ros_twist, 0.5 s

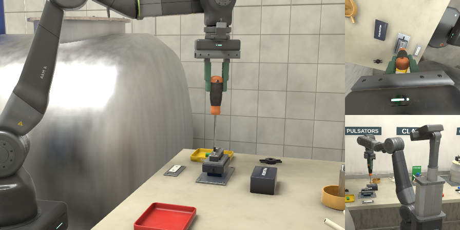R 583 149 250, -1 -1 -100, -97 -25 1, 31. Camera 661 -903 367, -18 97 -18, 98 18 0

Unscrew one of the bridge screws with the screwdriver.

twist: {linear: {x: -0.003, y: 0.000, z: 0.000}, angular: {x: -0.01, y: 0.03, z: 2.18}}
gripper: {position: 0.015}
